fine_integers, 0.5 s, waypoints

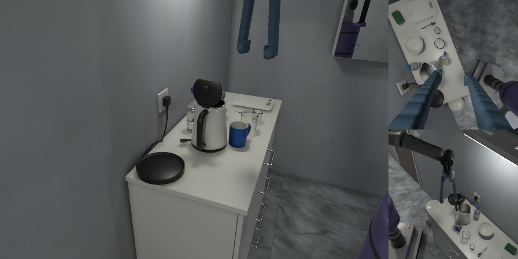R -17 -695 430, -1 1 -100, -29 96 1, 84. Camera 559 97 630, -36 -81 -47, -92 40 2
-1708,-69541,42995,4638,-30959,-185,8430

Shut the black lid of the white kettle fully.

15027,-74969,33636,11156,-29451,-91,5530
